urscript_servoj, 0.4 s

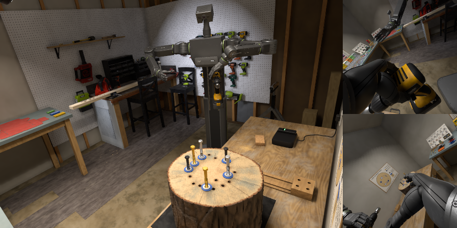R joints 103 78 -130 119 -127 -25 -66, 471 -174 1255, 0 100 -2, 100 0 -5, 81, tips 14 -26 95, 20 110 92, 4 111 99, -13 107 95, -29 96 80. L joints 83 64 -83 120 110 -61 -21, 405 148 1201, -18 -4 -98, -27 96 1, 47, tips 12 -10 105, 18 -70 106, 3 -70 106, -10 -70 102, -23 -83 88. Torso joints 922. Base. Camera 1845 493 1566, -82 -42 -38, -41 90 -12
servoj([1.7903, 1.3625, -2.2665, 2.0759, -2.2173, -0.4310, -1.1461]) # right
rq_move(0) # right
set_thumb([0.014, -0.026, 0.095]) # right
set_index([0.020, 0.110, 0.092]) # right
set_middle([0.004, 0.111, 0.099]) # right
set_ring([-0.013, 0.107, 0.095]) # right
set_little([-0.029, 0.096, 0.080]) # right
servoj([1.4446, 1.1203, -1.4452, 2.0924, 1.9129, -1.0650, -0.3579]) # left
rq_move(106) # left
set_thumb([0.012, -0.010, 0.105]) # left
set_index([0.018, -0.070, 0.106]) # left
set_middle([0.003, -0.070, 0.106]) # left
set_ring([-0.010, -0.070, 0.102]) # left
set_little([-0.023, -0.083, 0.088]) # left
set_torso([0.922])
set_base([0.000, 0.000, 0.0000])

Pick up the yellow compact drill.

servoj([1.7612, 1.3374, -2.2490, 2.0798, -2.1795, -0.4401, -1.1937]) # right
set_index([0.020, 0.109, 0.093]) # right
set_ring([-0.013, 0.107, 0.094]) # right
servoj([1.5839, 0.8341, -1.4451, 1.8957, 1.8344, -1.0669, -0.0620]) # left
rq_move(152) # left
set_thumb([0.014, -0.045, 0.095]) # left
set_index([0.017, -0.050, 0.101]) # left
set_middle([0.003, -0.060, 0.103]) # left
set_ring([-0.010, -0.066, 0.101]) # left
set_base([0.000, 0.000, -0.0001])
